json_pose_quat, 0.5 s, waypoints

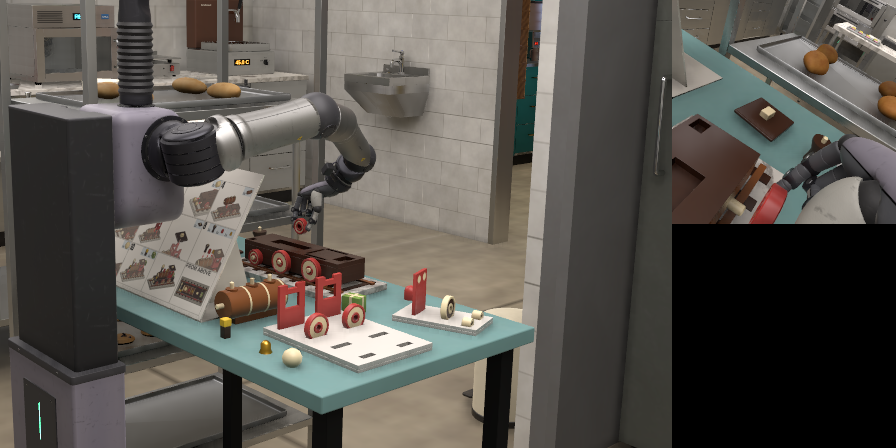R 497 50 98, -39 -2 -92, -6 100 0, 18, tips 13 18 104, 13 60 105, 5 38 53, -8 36 47. Base. Camera -942 -1682 615, 65 73 -22, 75 -66 2
{"arm": {"position": [0.497, 0.050, 0.098], "rotation": [0.201, 0.031, -0.979, 0.006], "gripper": 0.018, "thumb": [0.013, 0.018, 0.104], "index": [0.013, 0.060, 0.105], "middle": [0.005, 0.038, 0.053], "ring": [-0.008, 0.036, 0.047]}, "base": [0.000, 0.000, 0.000]}

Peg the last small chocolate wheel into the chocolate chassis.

{"arm": {"position": [0.495, 0.070, 0.043], "rotation": [0.197, 0.025, -0.980, 0.004], "gripper": 0.003, "thumb": [0.014, 0.028, 0.102], "index": [0.014, 0.049, 0.103]}}
